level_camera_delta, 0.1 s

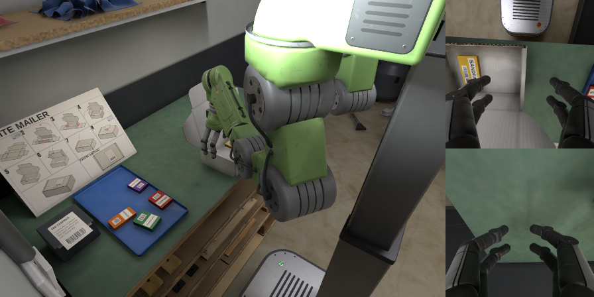R 160 601 1186, -33 91 24, -60 0 -80, 35, tips 18 -26 147, 18 25 146, -18 25 146, -18 -25 146. L -33 603 779, -2 100 2, -58 1 -81, 99, tips 18 57 147, 18 -57 147, -18 -57 146, -18 57 147. Base. Camera 727, -2 62 78, 100 4 0

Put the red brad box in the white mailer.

R500500500500500500500i500500500m500500500r500500500 L464502450498507499500t500500500i500500500m500500500r500500500 B500500500
